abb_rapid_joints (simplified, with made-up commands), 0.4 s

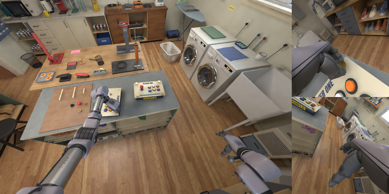R joints -30 65 126 28 -50 44, 399 -420 194, 0 0 -100, 100 0 0, 96, tips 15 -12 123, 26 105 124, 5 106 125, -16 106 122, -40 102 103. L joints 37 17 53 49 -102 -104, 525 339 76, -1 1 -100, 14 99 1, 23, tips 15 -27 124, 22 -66 126, 5 -64 126, -12 -43 56, -28 -40 51. Torso joints 775. Base. Head 11 57. Camera 228 14 855, 53 11 -84, 20 -98 0
T_ROB_R: MoveAbsJ [-29.6,65.0,126.4,28.0,-50.3,44.3], v10, fine, tool0;
T_ROB_R: g_MoveTo 96.0;
T_ROB_R: Set_thumb [15.0,-12.1,123.1];
T_ROB_R: Set_index [25.9,105.4,124.4];
T_ROB_R: Set_middle [5.0,106.3,125.3];
T_ROB_R: Set_ring [-16.1,106.2,121.7];
T_ROB_R: Set_little [-39.7,102.0,103.2];
T_ROB_L: MoveAbsJ [36.8,17.3,52.7,48.9,-101.7,-104.2], v10, fine, tool0;
T_ROB_L: g_MoveTo 23.4;
T_ROB_L: Set_thumb [14.9,-27.0,123.7];
T_ROB_L: Set_index [22.2,-66.3,125.6];
T_ROB_L: Set_middle [5.0,-64.5,125.7];
T_ROB_L: Set_ring [-11.8,-43.0,55.9];
T_ROB_L: Set_little [-27.8,-40.3,51.1];
Set_torso [774.8];
Set_base [0.0,0.0,0.0];
Set_head [11.4,57.3];

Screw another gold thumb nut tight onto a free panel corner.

T_ROB_R: MoveAbsJ [-29.8,65.1,126.4,27.8,-50.1,44.6], v10, fine, tool0;
T_ROB_L: MoveAbsJ [16.2,21.3,82.9,50.0,-77.0,-53.3], v400, fine, tool0;
T_ROB_L: g_MoveTo 31.9;
T_ROB_L: Set_thumb [14.9,-23.4,124.9];
T_ROB_L: Set_index [23.1,-70.7,124.6];
T_ROB_L: Set_middle [5.0,-70.6,124.7];
T_ROB_L: Set_ring [-11.6,-40.5,64.0];
T_ROB_L: Set_little [-27.5,-38.4,57.5];
Set_head [11.3,57.3];
